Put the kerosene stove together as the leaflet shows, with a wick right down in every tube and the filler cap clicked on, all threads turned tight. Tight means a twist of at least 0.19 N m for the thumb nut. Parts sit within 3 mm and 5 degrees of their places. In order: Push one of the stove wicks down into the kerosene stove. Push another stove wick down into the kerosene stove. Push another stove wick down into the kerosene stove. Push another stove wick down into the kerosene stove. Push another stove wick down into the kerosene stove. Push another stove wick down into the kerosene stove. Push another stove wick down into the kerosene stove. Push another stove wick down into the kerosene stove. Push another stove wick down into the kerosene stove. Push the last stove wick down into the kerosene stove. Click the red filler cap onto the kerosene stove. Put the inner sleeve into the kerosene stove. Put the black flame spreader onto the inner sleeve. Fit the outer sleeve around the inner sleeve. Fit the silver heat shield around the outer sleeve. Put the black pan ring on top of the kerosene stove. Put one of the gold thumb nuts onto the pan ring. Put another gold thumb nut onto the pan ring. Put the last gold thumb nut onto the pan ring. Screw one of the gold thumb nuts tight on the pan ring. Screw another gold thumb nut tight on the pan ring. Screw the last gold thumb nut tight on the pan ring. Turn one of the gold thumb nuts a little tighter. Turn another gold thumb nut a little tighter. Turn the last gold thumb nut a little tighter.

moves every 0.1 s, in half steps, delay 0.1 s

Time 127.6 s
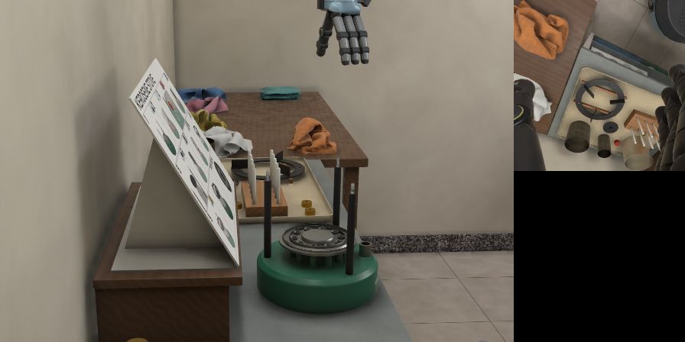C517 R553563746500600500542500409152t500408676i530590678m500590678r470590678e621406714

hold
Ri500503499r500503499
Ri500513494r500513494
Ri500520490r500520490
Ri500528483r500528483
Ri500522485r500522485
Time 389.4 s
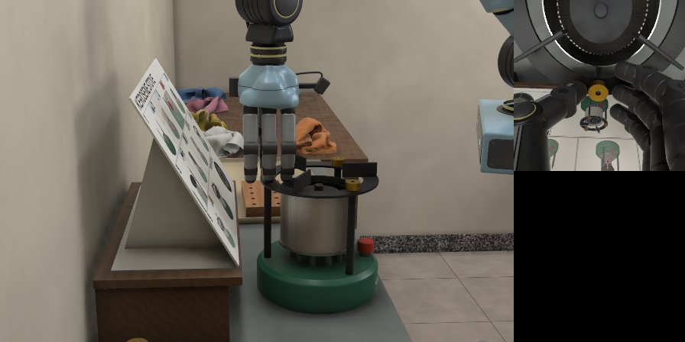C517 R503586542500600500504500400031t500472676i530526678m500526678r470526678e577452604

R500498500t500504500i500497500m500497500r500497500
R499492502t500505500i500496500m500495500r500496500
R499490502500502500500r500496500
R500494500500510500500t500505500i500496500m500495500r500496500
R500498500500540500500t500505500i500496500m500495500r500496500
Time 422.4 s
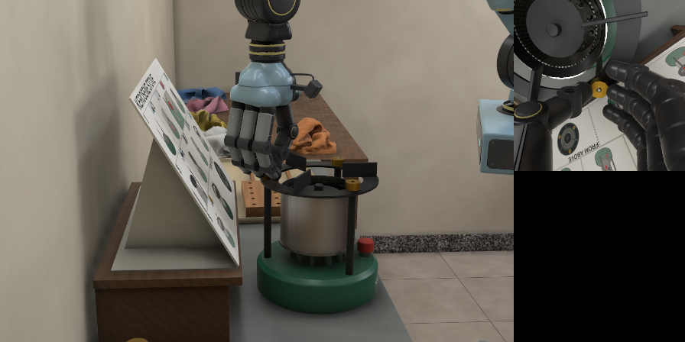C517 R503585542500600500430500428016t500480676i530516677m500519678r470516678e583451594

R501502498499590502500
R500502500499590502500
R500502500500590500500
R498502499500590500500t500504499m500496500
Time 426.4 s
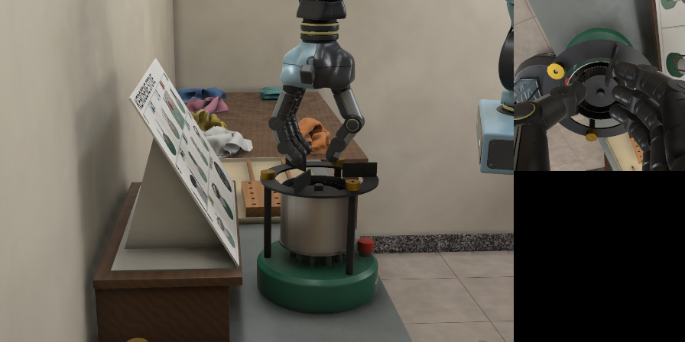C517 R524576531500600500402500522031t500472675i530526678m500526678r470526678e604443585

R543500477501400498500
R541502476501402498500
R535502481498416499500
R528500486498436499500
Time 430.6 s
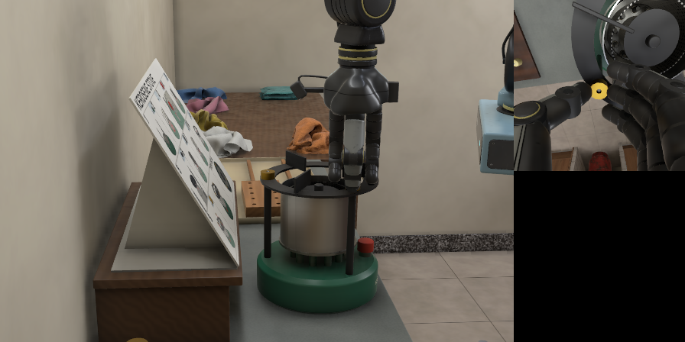C517 R537584525500600500523500597018t500479675i530517677m500519678r470515676e617445571

R502498501500558500500t500501500m500498500
R502496501502528501500t500499500m500500499
R500492500502504501500t500499500i500501500m500501500r500501500
R500492500500486500500t500499500i500502500r500502500
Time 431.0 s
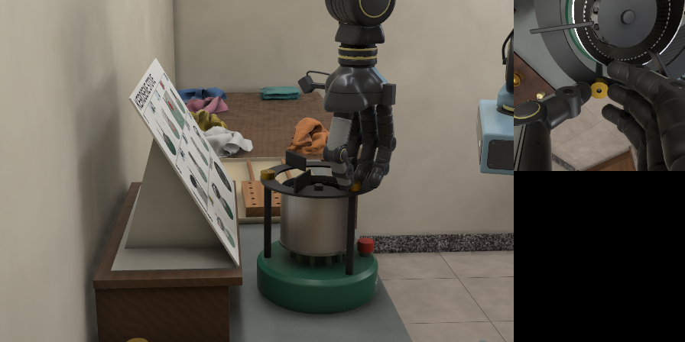C517 R537584525500600500562500579019t500478675i530517677m500520678r470515676e620446567

R499494502500454500500t500498500m500502500
R498498503500426500500t500494500i500507501m500506500r500508501
R500500500500412500500m500505500r500509501
R500500500500410500500t500496501i500506501
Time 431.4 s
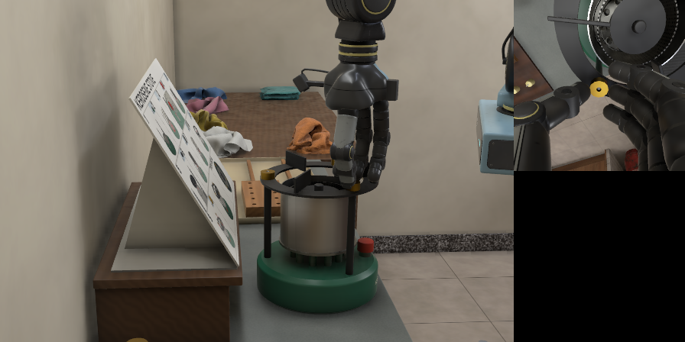C517 R537583525500600500535500594023t500476675i530520677m500522678r470518677e618445570

R500498500500410500500r500504501
R499500502498410499500
R500500500500410497500
R500500500501410498500r500501500
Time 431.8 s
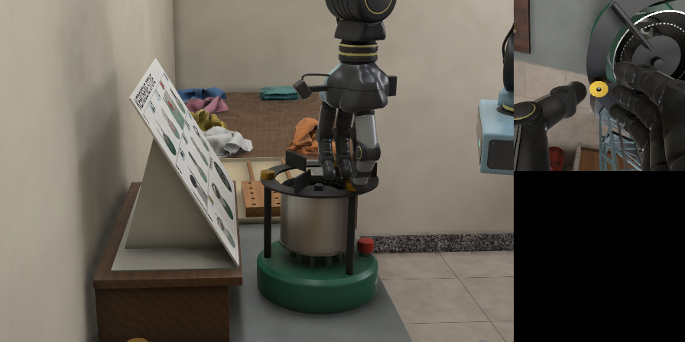C517 R537583525500600500469500595031t500472676i530525678m500526678r470525678e614444575

R500500500500410500500
R500500500498410499500
R500498500498410499500e488498516
R500498500500410500500
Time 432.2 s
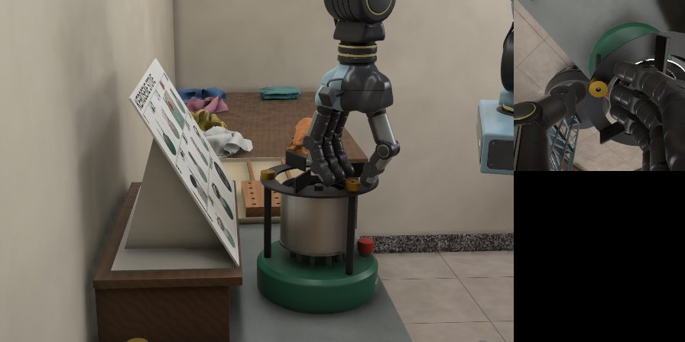C517 R537583525500600500416500554031t500472676i530525678m500526678r470526678e609443580

R501500498500410500500
R500500500498410499500
R500500500498410499500
R500500500500410500500
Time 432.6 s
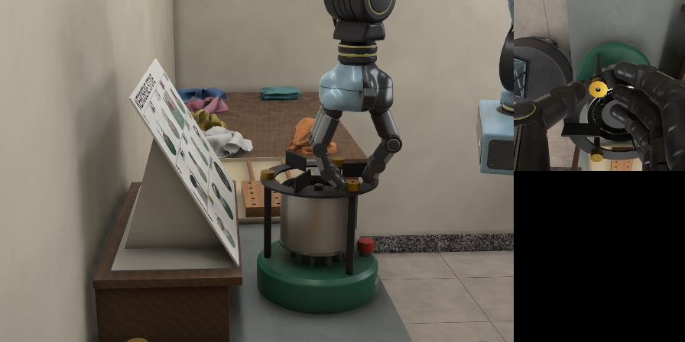C517 R536583525500600500401500490031t500472676i530526678m500526678r470526678e606443583

R500500500500412500500
R500500500500412500500
R502500501500410500500
R502500501501410498500
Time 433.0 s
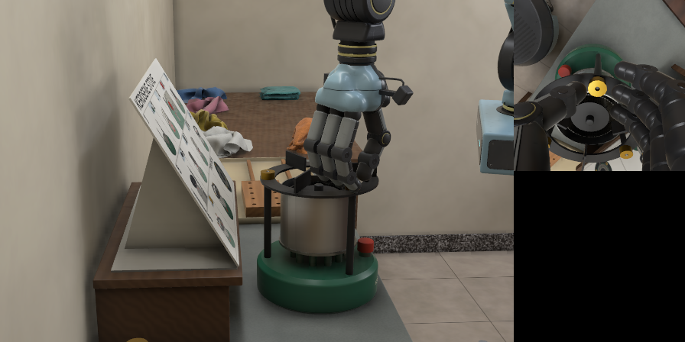C517 R536583525500600500428500430031t500472676i530526678m500526678r470526678e603443588

R500500500501410498500
R500500500498410499500
R503498500498410499500e488500516
R502498501500410500500
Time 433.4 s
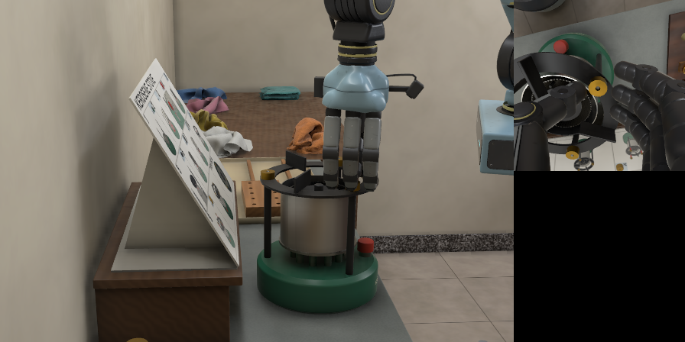C517 R537583524500600500488500401031t500472676i530526678m500526678r470526678e599443592

R501500498500410500500
R499502502500410500500
R500502503500410500500
R502506501500410500500t500502500i500499500m500498500r500498500
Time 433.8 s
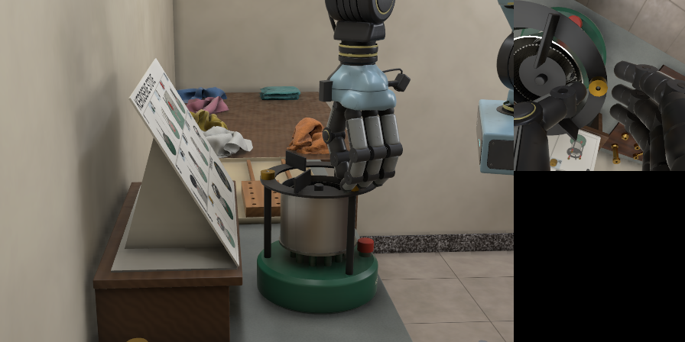C517 R537583525500600500553500415031t500472676i530526678m500526678r470526678e595444595

R500508500500410500500t500505500i500496500m500495500r500495500
R499506502500418500500t500505500
R500502500500448500500t500505500i500496500m500495500r500495500
Rt500505500i500496500m500495500r500495500
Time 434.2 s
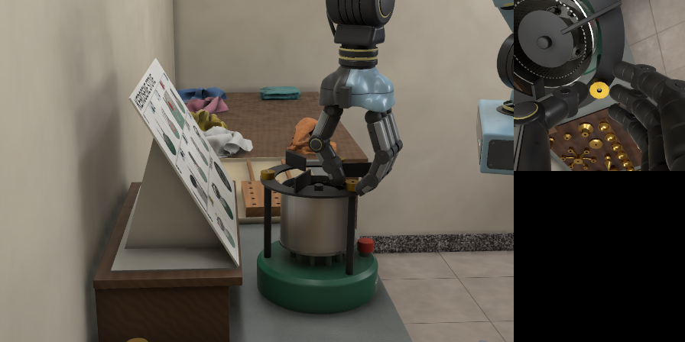C517 R537584525500600500594500465024t500475676i530523678m500522678r470523678e590445600

Rt500501500i500496500m500499500
Rt500502499i500501500m500499499r500500499
R502500501498506499500t500505498i500500499m500497499r500500499
R500502500498538499500t500509497i500499499m500495498r500498499
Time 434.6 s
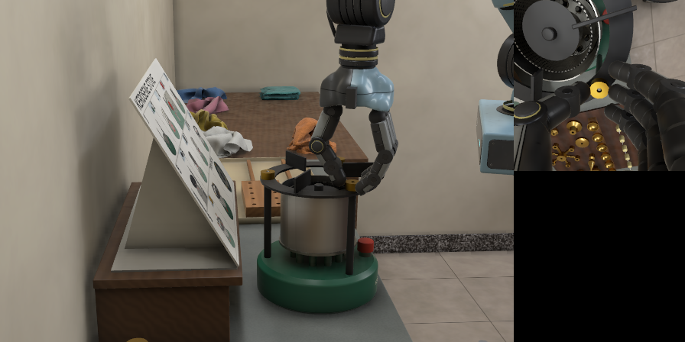C517 R537584525499600500596501473022t500477676i530519678m500521679r470518678e590445600

R500500500500570500500i500497499m500495498
R501500498500586500500t500508497m500494498
R503500500500590500500r500498500
R503500500500592500500
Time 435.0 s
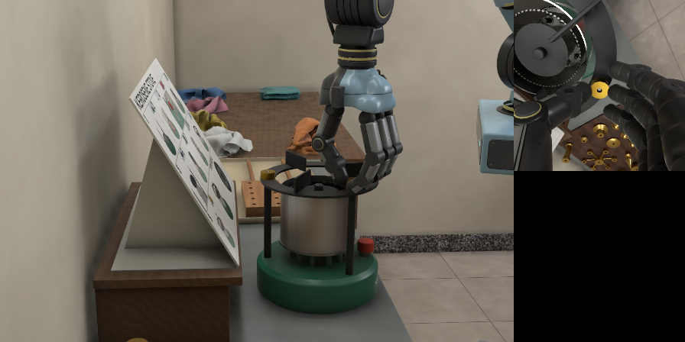C517 R537585525500600500576500435018t500479676i530518677m500520678r470517677e592445598

R501500498500590500500i500499500e524496473
R501500498500590500500
R501500498500590500500
R501500498500590500500
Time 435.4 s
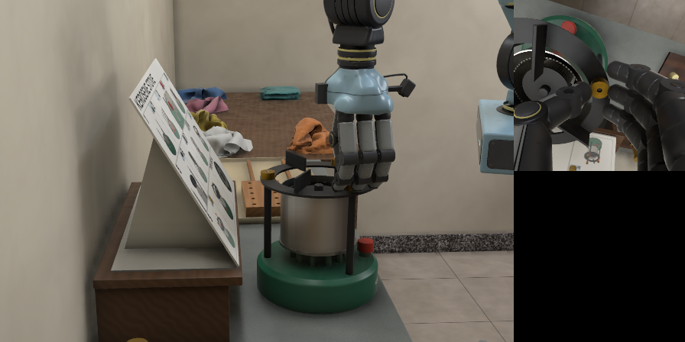C517 R537585525500600500519500402018t500479675i530517677m500520678r470516677e597444593

R501498496500590500500
R500498497500590500500
R500500497500590500500
R500500497500590500500
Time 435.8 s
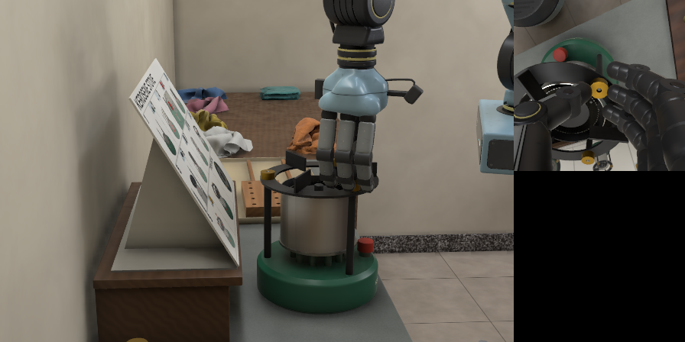C517 R537584525500600500454500411018t500479675i530517677m500520678r470515677e600443589

R500500497500592500500
R500500497500592500500
R500498497500590503500
R498498499500590503500
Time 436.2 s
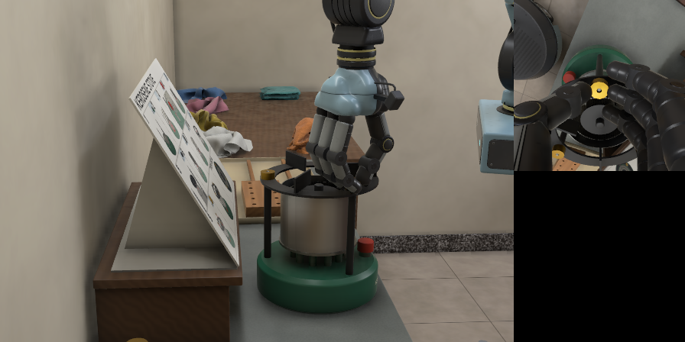C517 R537585525501600500409501459018t500479675i530517677m500520678r470515677e604443585

R498500499499590502500e521502476
R498500499500590500500
R498500499500590500500
R497500500500590500500
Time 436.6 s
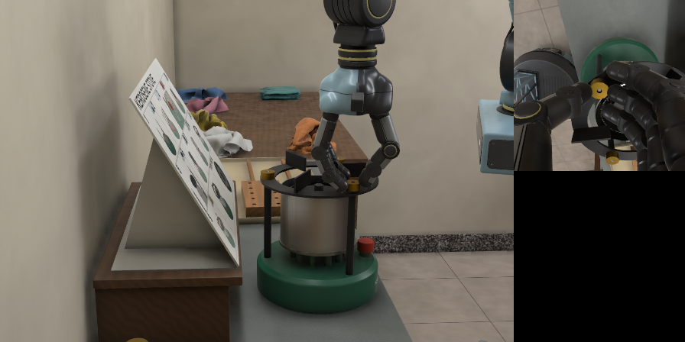C517 R537584525500600500403500525018t500479675i530517677m500520678r470515677e608443580

R497500500500590503500t500507498m500494499
R497500500502590501500
R499500502502590501500
R499500502500590500500m500493498
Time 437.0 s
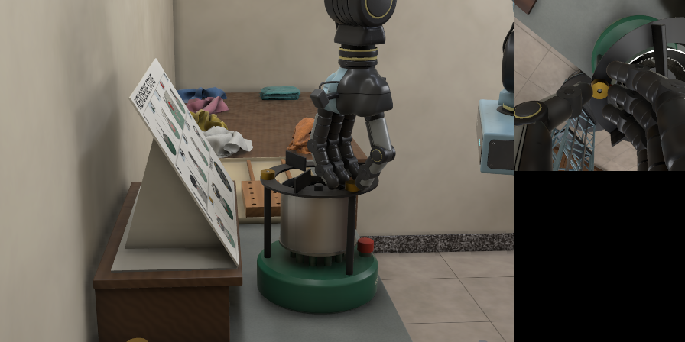C517 R537584525500600500446500584017t500480675i530517677m500520678r470515677e613444575

R499500502499592502500i500499500
R499502502502592501500
R500502503502590501500r500499500e524508468
R500500503502588501500
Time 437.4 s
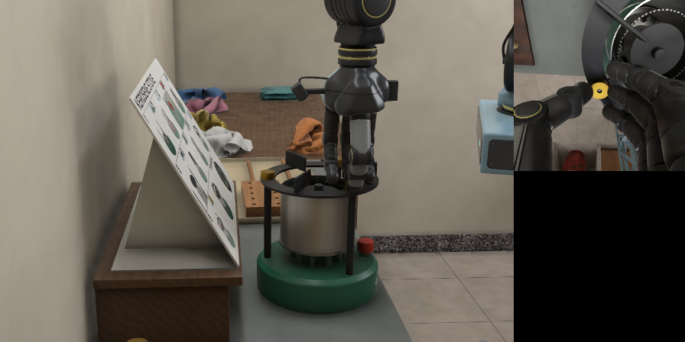C517 R537584525500600500502500600017t500480675i530516677m500520679r470515677e616445572

R500500503500584500500t500505499m500495498
R500500503500558500500t500502500m500498500r500501500
R502498501500528500500t500499500i500501500m500501500
R500494503502504501500r500502500
